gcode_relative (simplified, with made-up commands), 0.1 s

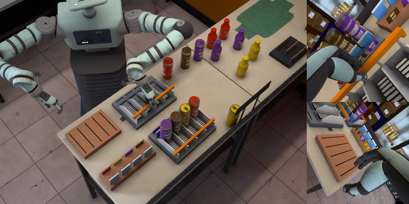R 552 -178 182, 0 0 -100, 52 85 0, 46, tips 13 10 104, 20 68 105, 5 69 105. L 512 262 103, 2 8 -100, -81 -58 -6, 7, tips 13 -32 105, 19 -52 108, 3 -51 108. Base. Camera 1469 182 1511, -56 6 -82, 10 99 0

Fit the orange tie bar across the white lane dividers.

T1 G91 G1 X0.0 Y0.0 Z0.0 A0.0 B0.0 C0.0 S46.6
T2 G91 G1 X-0.2 Y-0.1 Z-2.5 A0.3 B-0.5 C-0.5 S0.0
